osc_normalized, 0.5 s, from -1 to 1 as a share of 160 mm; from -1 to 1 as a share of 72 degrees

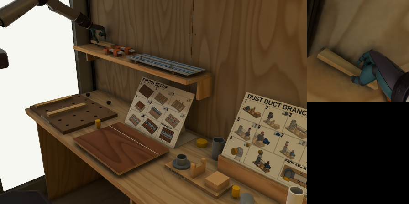R 843 134 423, 30 0 -95, 95 -1 30, 29, tips 15 16 125, 15 77 125, 6 43 74, -10 40 66, -21 39 60. Base. Camera -320 -1731 811, 62 70 -37, 75 -66 -1

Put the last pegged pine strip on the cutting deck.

[0.010, -0.007, -0.103, 0.002, -0.002, 0.002, 0.40, 0.000, 0.000, 0.000, 0.000, 0.000, 0.000, 0.000, 0.000, 0.000, 0.000, 0.000, 0.000, 0.000, 0.000, 0.000, 0.000, 0.000, 0.000]
